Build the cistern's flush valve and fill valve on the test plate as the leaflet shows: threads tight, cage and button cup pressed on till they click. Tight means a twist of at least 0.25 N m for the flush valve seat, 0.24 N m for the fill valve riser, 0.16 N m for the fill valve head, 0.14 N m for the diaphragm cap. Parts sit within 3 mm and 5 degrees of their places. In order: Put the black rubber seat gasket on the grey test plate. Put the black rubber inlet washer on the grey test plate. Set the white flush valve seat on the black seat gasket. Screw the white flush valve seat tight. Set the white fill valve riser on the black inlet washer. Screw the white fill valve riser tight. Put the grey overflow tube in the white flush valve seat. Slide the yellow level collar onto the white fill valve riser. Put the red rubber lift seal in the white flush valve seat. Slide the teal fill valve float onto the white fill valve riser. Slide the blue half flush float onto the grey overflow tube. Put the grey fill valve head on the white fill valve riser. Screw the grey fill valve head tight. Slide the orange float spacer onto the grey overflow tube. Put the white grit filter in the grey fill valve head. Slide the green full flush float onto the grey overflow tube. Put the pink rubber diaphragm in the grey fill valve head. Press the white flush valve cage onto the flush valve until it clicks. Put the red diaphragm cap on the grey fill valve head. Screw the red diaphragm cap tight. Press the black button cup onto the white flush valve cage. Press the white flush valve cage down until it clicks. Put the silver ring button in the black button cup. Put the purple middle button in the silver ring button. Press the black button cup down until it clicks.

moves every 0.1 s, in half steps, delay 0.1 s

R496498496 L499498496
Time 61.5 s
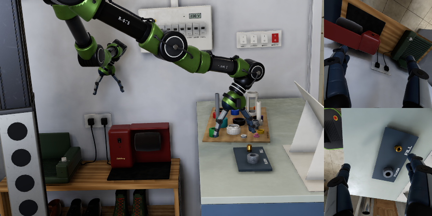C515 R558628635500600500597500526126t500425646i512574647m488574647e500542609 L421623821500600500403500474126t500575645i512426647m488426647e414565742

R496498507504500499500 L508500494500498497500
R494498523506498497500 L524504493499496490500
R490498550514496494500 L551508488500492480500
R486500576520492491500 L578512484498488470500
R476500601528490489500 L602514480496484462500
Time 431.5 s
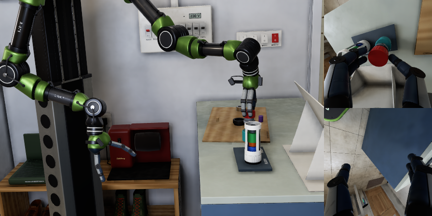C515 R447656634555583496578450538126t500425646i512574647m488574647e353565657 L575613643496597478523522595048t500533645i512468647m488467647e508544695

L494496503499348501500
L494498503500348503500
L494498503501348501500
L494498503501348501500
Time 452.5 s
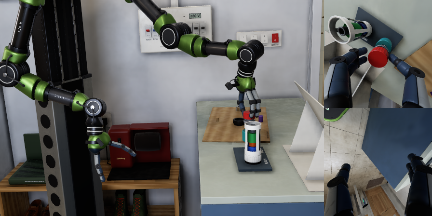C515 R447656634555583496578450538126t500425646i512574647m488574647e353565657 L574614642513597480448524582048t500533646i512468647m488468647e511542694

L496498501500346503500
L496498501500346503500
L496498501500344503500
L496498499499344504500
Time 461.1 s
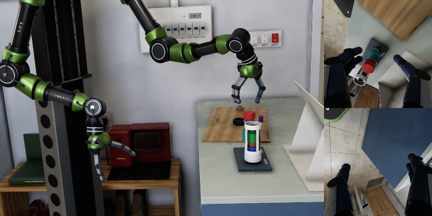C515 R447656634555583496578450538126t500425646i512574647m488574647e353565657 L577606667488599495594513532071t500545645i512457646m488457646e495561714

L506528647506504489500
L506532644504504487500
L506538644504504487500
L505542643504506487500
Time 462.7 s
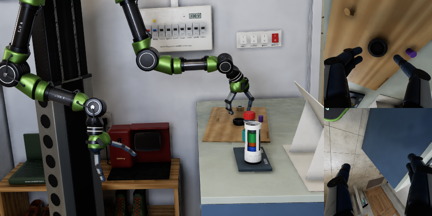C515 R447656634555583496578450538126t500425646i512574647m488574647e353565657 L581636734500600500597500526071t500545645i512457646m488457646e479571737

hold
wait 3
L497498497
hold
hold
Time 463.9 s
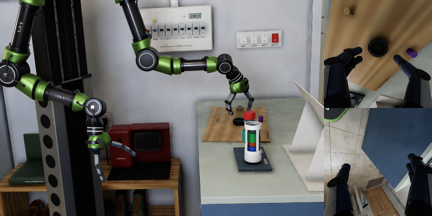C515 R447656634555583496578450538126t500425646i512574647m488574647e353565657 L581638733500600500597500526071t500545645i512457646m488457646e479571737

L497550506
L497552503
L497544503
L497530500
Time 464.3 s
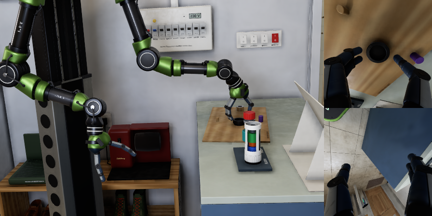C515 R447656634555583496578450538126t500425646i512574647m488574647e353565657 L581645734500600500597500526071t500545645i512457646m488457646e480571737

hold
hold
hold
hold
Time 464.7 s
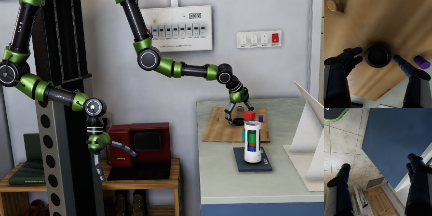C515 R447656634555583496578450538126t500425646i512574647m488574647e353565657 L581648734500600500597500526071t500545645i512457646m488457646e481571737

Lt500495500i500504500m500504500
Li500505500m500505500
Lt500494500i500505500m500505500
Lt500495500i500505500m500505500
Lt500495500i500505500m500505500
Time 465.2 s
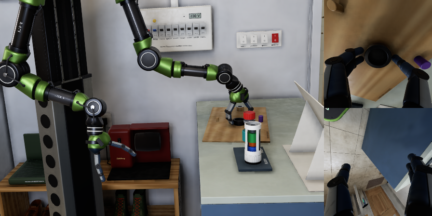C515 R447656634555583496578450538126t500425646i512574647m488574647e353565657 L581648734500600500597500526060t500539645i512462646m488461646e480571737

Lt500495500i500505500m500505500
L499498501t500495500i500505500m500505500
Lt500500501i500500501m500505500
Lt500498500i500502500m500502500
Lt500492499i500506499m500505499
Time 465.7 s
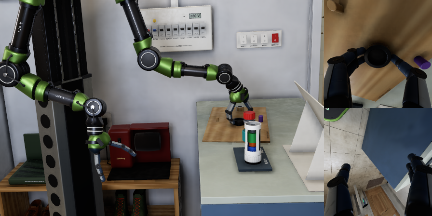C515 R447656634555583496578450538126t500425646i512574647m488574647e353565657 L581648734500600500597500526053t500536645i512465647m488466647e481571737

Lt500486497i500510498m500508498
Lt500486497i500510498m500509498
L497496500t500486497i500512498m500511498
L497482500
L497466500
L497448492501502499500
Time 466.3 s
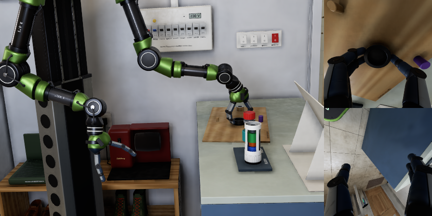C515 R447656634555583496578450538126t500425646i512574647m488574647e353565657 L581647734500600500597500526051t500534645i512465647m488466646e480571737

L497436477501504499500
L494426449500508500500
L493422422500510500500
L493422400500512500500
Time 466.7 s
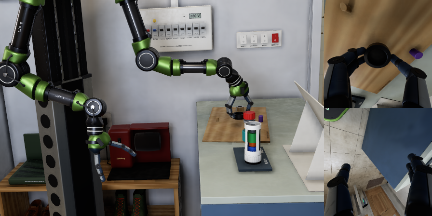C515 R447656634555583496578450538126t500425646i512574647m488574647e353565657 L581635728501600500597499523051t500534645i512465647m488466646e478571736

L490424385500514500500
L491428378499516501500
L490432374499516501500
L490436374499516501500
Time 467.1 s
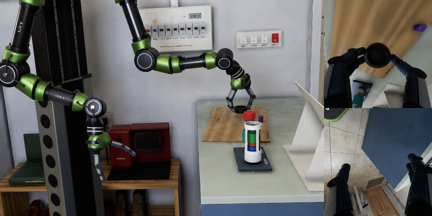C515 R447656634555583496578450538126t500425646i512574647m488574647e353565657 L580625712501600500599499516051t500534645i512465647m488466646e480571732

L488438373500516500500
L488442370500514500500
L488444367500512500500
L488446367
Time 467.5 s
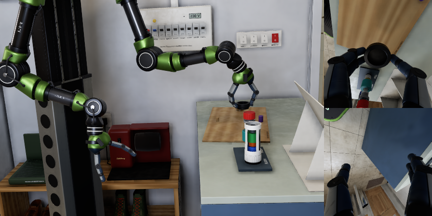C515 R447656634555583496578450538126t500425646i512574647m488574647e353565657 L578616692501600501600499508051t500534645i512465647m488466646e484569726

L488448367
L488450367499502501500
L490452366
L490454366
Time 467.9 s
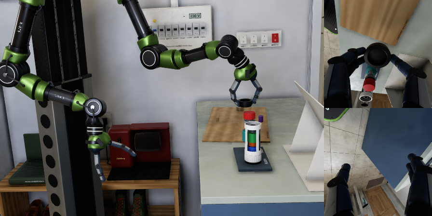C515 R447656634555583496578450538126t500425646i512574647m488574647e353565657 L577608668500600501600500505051t500534645i512465647m488466646e489565716

L488456364
L488460364
L488464361
L488468361
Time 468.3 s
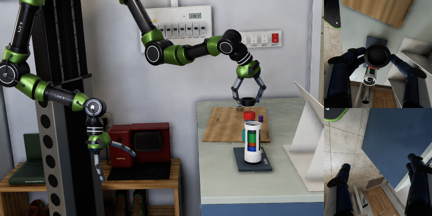C515 R447656634555583496578450538126t500425646i512574647m488574647e353565657 L576602649500600501600500505051t500534645i512465647m488466646e495558704

L488472361
L488480361
L488490364
L488508376
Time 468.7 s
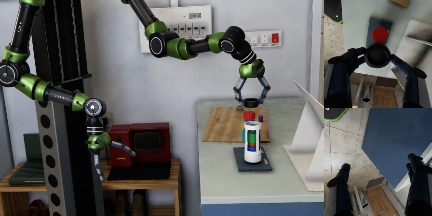C515 R447656634555583496578450538126t500425646i512574647m488574647e353565657 L574599627500600501600500505051t500534645i512465647m488466646e500546689

L490524397
L493536431
L493538462
L496530484
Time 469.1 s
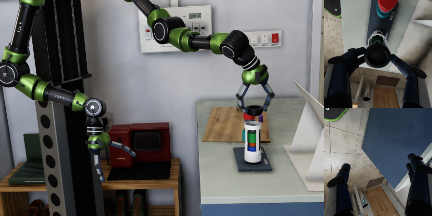C515 R447656633555583496578450538126t500425646i512574647m488574647e353565657 L573602611500600501600500505051t500534645i512465647m488466646e504532677

L497516497
hold
hold
hold
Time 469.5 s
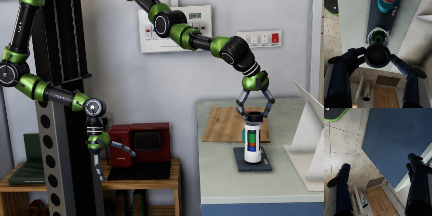C515 R447656634555583496578450538126t500425646i512574647m488574647e353565657 L573605609500600500600500505051t500534645i512465647m488466646e504529676

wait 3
L499498504
hold
hold
L499502518
L497508534
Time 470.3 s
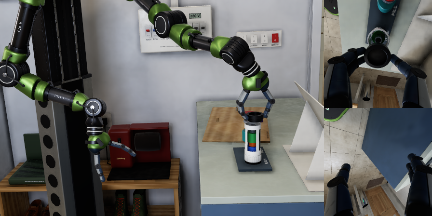C515 R447656634555583496578450538126t500425646i512574647m488574647e353565657 L573606610500600500600500505051t500534645i512465647m488466646e504530676

L497518542
L496524541499500499500
L497528531
L497526520
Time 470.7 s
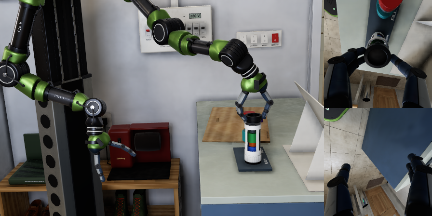C515 R447656634555583496578450538126t500425646i512574647m488574647e353565657 L573609616500600500600500505051t500534645i512465647m488466646e502538682

L499518510
hold
hold
hold
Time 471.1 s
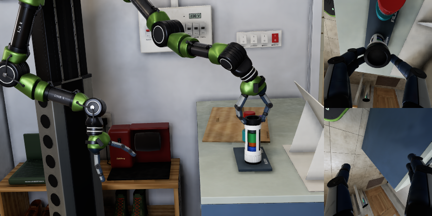C515 R447656633555583496578450537126t500425646i512574647m488574647e353565657 L573612616501600500600499505051t500534645i512465647m488466646e502539682

hold
hold
L499502504t500484497i500515497m500514498
L499504504t500473492i500523494m500522495
L500508503t500467488i500529492m500527493
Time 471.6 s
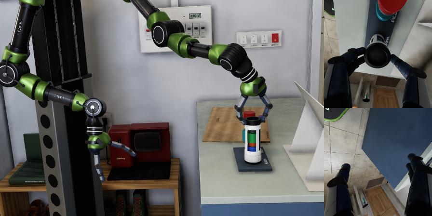C515 R447656634555583496578450538126t500425646i512574647m488574647e353565657 L573612616501600500600499505051t500534645i512465647m488466646e502539682

L500510503t500466488
L499512504i500529492m500528493
L499514504t500467488m500528492
hold
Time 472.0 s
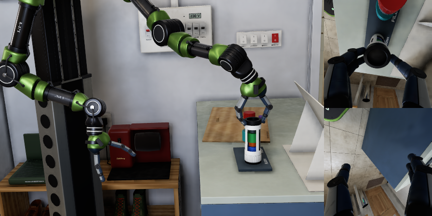C515 R447656634555583496578450538126t500425646i512574647m488574647e353565657 L573613616500600500600500505050t500533644i512465646m488466646e503538682

hold
hold
hold
L497506506
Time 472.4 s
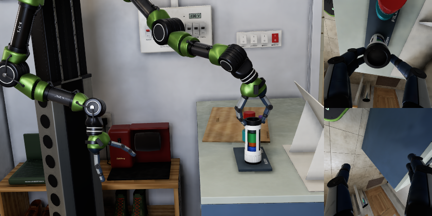C515 R447656634555583496578450538126t500425646i512574647m488574647e353565657 L573613616500600500600500505050t500533644i512465646m488467646e503537681

L497498506
L497494506
L499492504
hold
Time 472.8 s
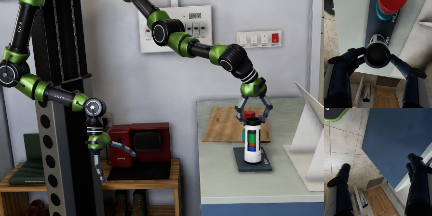C515 R447656633555583496578450537126t500425646i512574647m488574647e353565657 L573612616500600500600500505050t500533644i512465646m488467646e502538682

hold
hold
hold
hold
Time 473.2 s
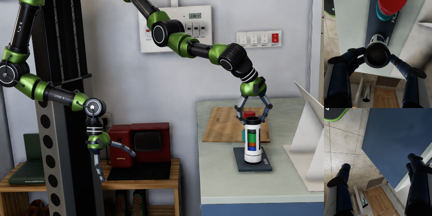C515 R447656634555583496578450538126t500425646i512574647m488574647e353565657 L573612616500600500600500505050t500533644i512465646m488467646e502539682

L500490503
L499484504
L499490504
L499502504
L497508503
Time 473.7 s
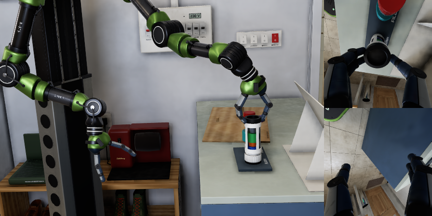C515 R447656634555583496578450538126t500425646i512574647m488574647e353565657 L573611616500600500600500505050t500533644i512465646m488467646e502539683

hold
hold
hold
hold
